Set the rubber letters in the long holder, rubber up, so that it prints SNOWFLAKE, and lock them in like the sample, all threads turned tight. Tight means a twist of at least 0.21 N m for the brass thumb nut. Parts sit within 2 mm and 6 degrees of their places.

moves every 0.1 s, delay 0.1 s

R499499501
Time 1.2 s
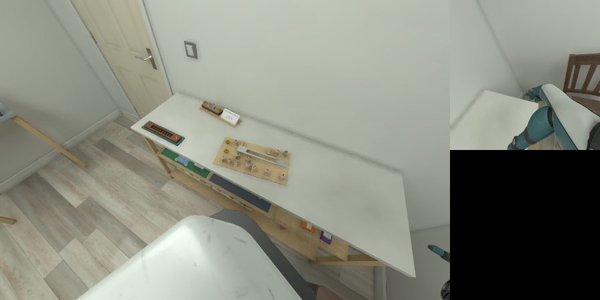C553 R643611247517567572589521460096t515488623i521606624m504606625r487607622l472604602e565629186 E551553

Rm500498500
Ri498500500m500481499r500489501l500498501
Ri496500500m500456485r500458494l502476507
Ri495500500m502446462r502437467l506446496
Rm502461457r503451448l507440468
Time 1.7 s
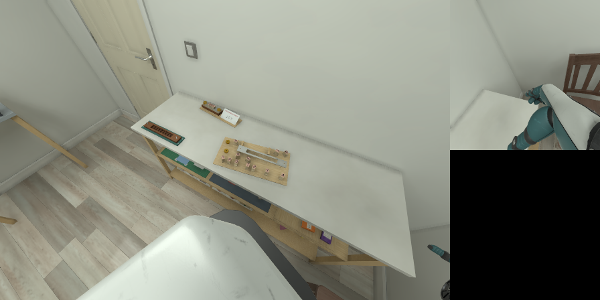C553 R643612247517567572589521460091t515488623i519605624m504582622r487588622l472597606e565629185 E551553

Ri498500500m502484470r502479458l505463455
Rl501490466
Rm500499494
Rm500500496r500500498l500502495
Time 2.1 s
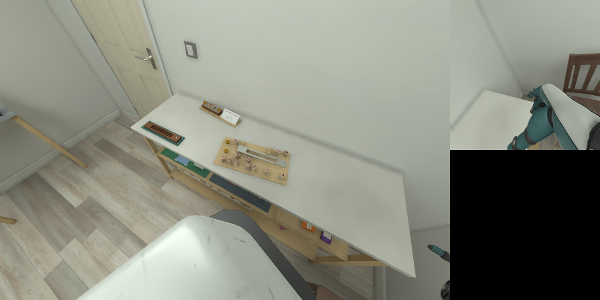C553 R643612247517567572589521460071t515488623i515605624m506544578r490539571l479538566e565629185 E551553

Rm500500497r500500498l500501497 B500502502
R499498501r500500498l501500498 B499506508
Rr500500498 B497511517
B496517527
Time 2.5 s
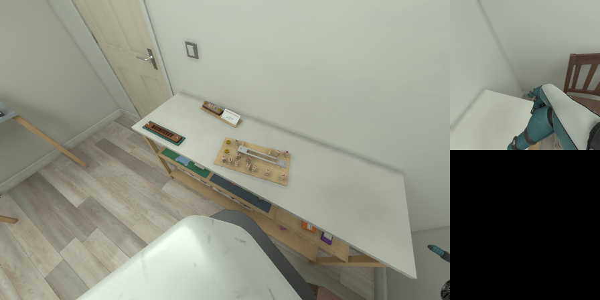C553 R643612248516567572589521460072t515488623i515606624m506544574r490539568l478539560e564629186 E551553

B495523536
Rr500501499 B493528544
B491533551
B490538558
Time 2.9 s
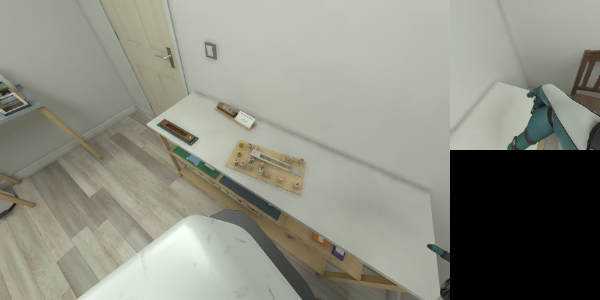C553 R642611248516567572589521460072t515488623i515606624m506544574r490540567l479539560e564629187 E551553

B489542565
B488545570
B487548576
B486551580
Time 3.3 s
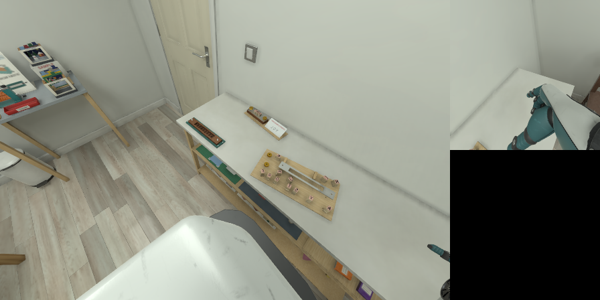C553 R642611248516567572589521460072t515488623i515606624m506544574r490540567l479539560e564629186 E551553

B485553582
B485555584
B484555586
B484555587
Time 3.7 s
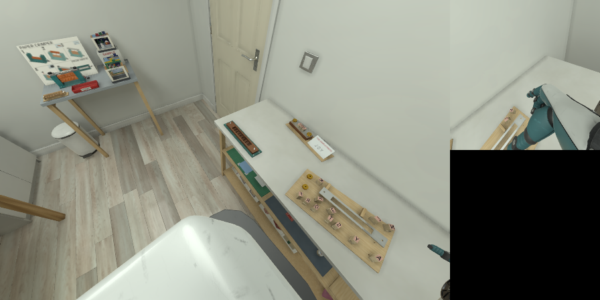C553 R642612247516567572589521460072t515488623i515606624m506544574r490540567l479539560e564629186 E551553

B484555587
B485554584
B485553582
B486549577
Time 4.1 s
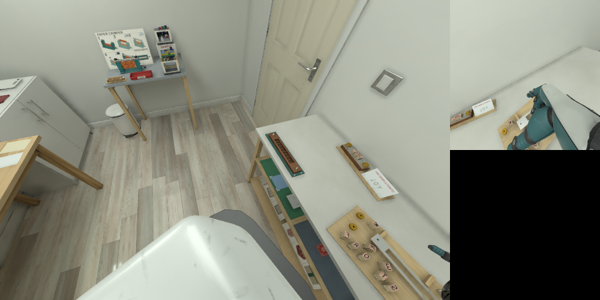C553 R643612247516567572589521460072t515488623i515606624m506544574r490540567l479539560e564628188 E551553

B487546572
B488544568
B490539561
B491535554
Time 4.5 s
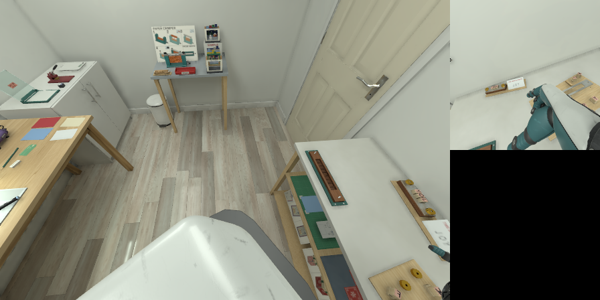C553 R643611247517567572589521460072t515488623i515606624m506544574r490540567l479539560e565628184 E551553

B493530546
B494525538
B495519530
B497514522
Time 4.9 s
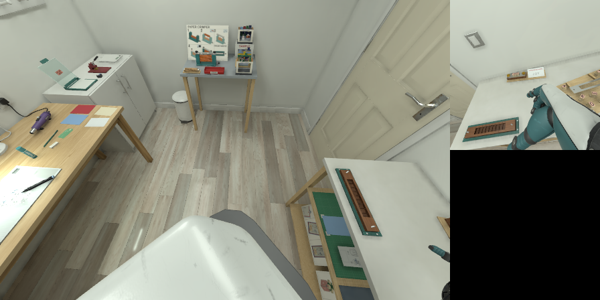C554 R643611247517567572589521460072t515488623i515606624m506544574r490540567l479539560e566628184 E551553

B498508513
hold
hold
hold
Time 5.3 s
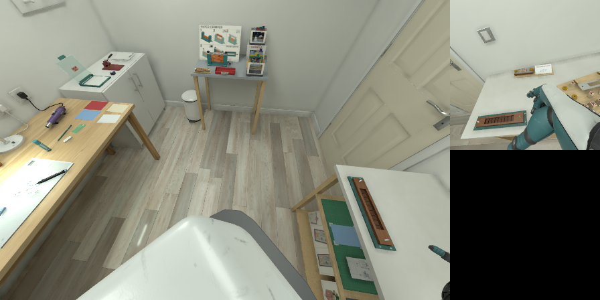C553 R643611247517567572589521460072t515488623i515606624m506544574r490540567l479539560e566628184 E551553

hold
hold
hold
E490500
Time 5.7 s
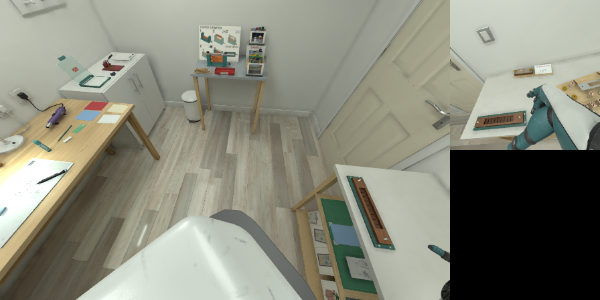C553 R643611247517567572589521460072t515488623i515606624m506544574r490540567l479539560e565629186 E551553

E470499
E441497
E410495
E381494
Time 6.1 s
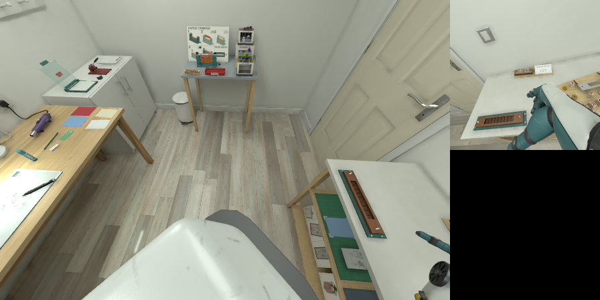C553 R640611260510567573593521469072t515488623i515606624m506544574r490540567l479539560e569629191 E546553

E357493
E341492
E331492
E330492
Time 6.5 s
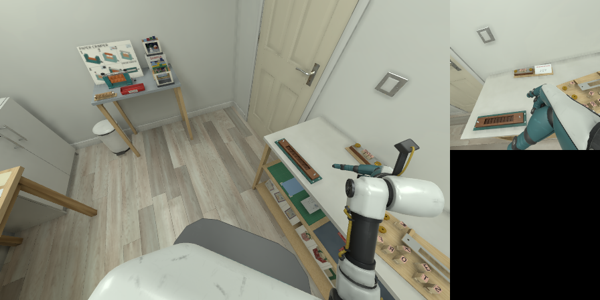C552 R604612325470567568596521521072t515488623i515606624m506544574r490540567l479539560e578629229 E515551

E337492
E353493
E375494
E403495
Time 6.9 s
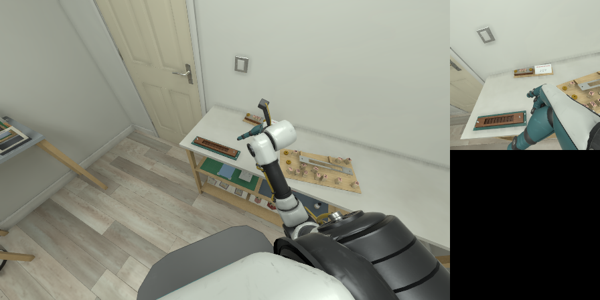C550 R518613365434567533560521577072t515488623i515606624m506544574r490540567l479539560e560630275 E475549

E435497
hold
hold
hold
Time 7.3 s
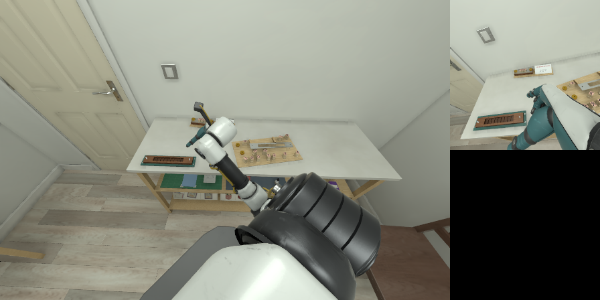C549 R471613362427567509530521593072t515488623i515606624m506544574r490540567l479539560e541630291 E455548

hold
hold
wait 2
R508501505500499499500t500511502i500489502
R517503512499498498500
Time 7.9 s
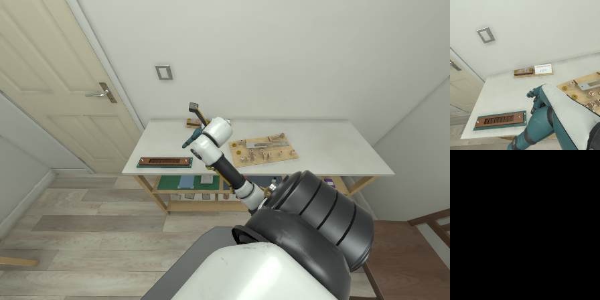C549 R468613361426567508529521593072t515488623i515606624m506544574r490540567l479539560e539630291 E454548

R524504517498496496500t500514501i500486501
R524503519497495495500t500510500i500489500
R523503519496493493500t500509499i500490499
R521503520494491490500t500509499i500490499
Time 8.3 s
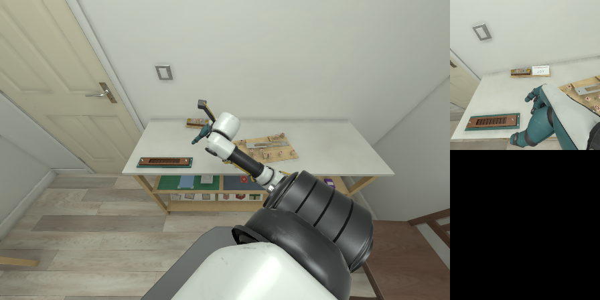C549 R476615367429571503526522594047t515504625i515588626m506544574r490540567l479539560e563617304 E454548

R521503523494488487500t500510500i500488500
R522503526494487486500t500511500i500489500
R524503528494485484500t500510500i500495500
R525504530494482481500t500500499i500498500r500500499
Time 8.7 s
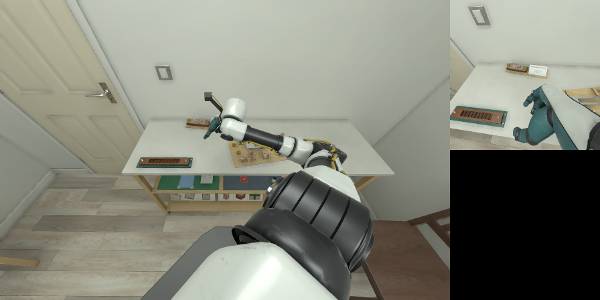C549 R486618375442580488515526595028t515516625i515574625m506544574r490540567l479539560e580590318 E454548

R526505530495478479500t500510498i501486497m500500498r500500498l500501498
R525506529495475478500t499500500i499500500m501500500r500500499l500501500
R528506528497473477500t501513498i501490498m500500499r500500499l500500499
R529507526499472477500t500499501i499506501m500500501r500500501l500500501
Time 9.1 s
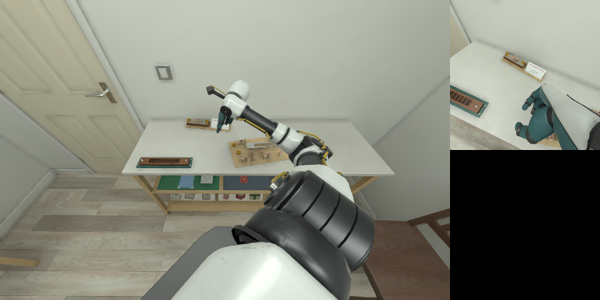C549 R497620387471591469497531595016t515523623i516566624m506544573r490540565l479539559e568595323 E454548

R535508526502470477500
R541509525504467477500i499506501
R550510525506464480500
R557511525506463483500
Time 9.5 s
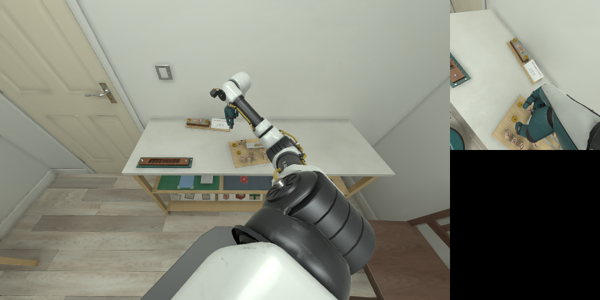C549 R512623397512593466469536588019t515523624i515571625m506544574r490540566l479539560e554598328 E454548

R563511524506465487500
R564511522505467491500
R563510521503473495500
R559508521502478497500
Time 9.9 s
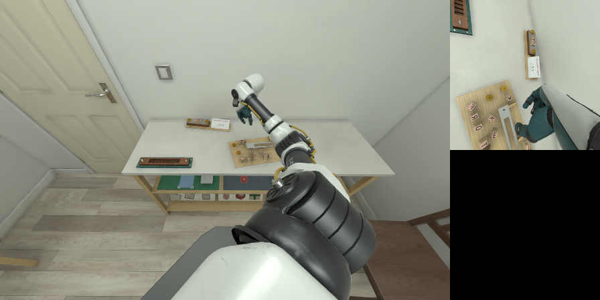C549 R536629408540590485438539568019t515523624i515571625m506544574r490540566l479539560e563592328 E454548

R552507520501485498500
R542506518501491499500
R528504513500496499500
R517502508500498499500
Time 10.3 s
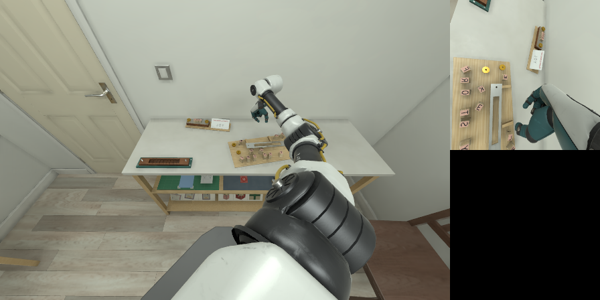C549 R558632418544590496425540553019t515523624i515571625m506544574r490540566l479539560e564585331 E454548

R507500503
hold
hold
hold
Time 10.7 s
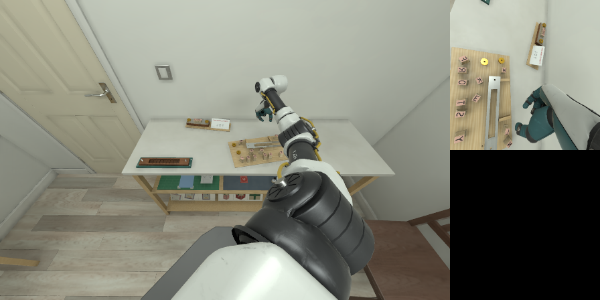C549 R562633420545589496424540552019t515523624i515571625m506544574r490540566l479539560e562585332 E454548

hold
hold
R499497496
R498496495
hold
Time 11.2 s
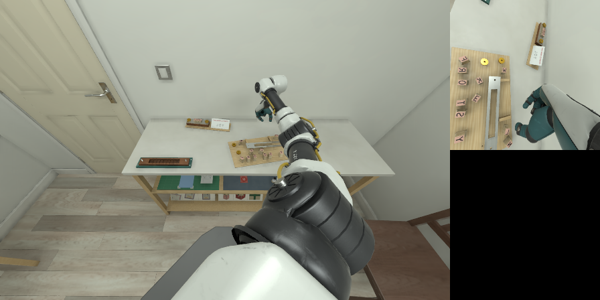C549 R561633419545589497425540552019t515523624i515571625m506544574r490540566l479539560e563585331 E454548

hold
hold
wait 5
B500499500
B502494500
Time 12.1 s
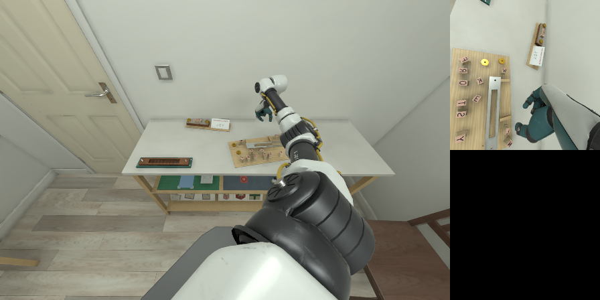C549 R561633419545589497425540552019t515523624i515571625m506544574r490540566l479539560e563585331 E454548

B505484499
B508473498
B510463497
B513455496
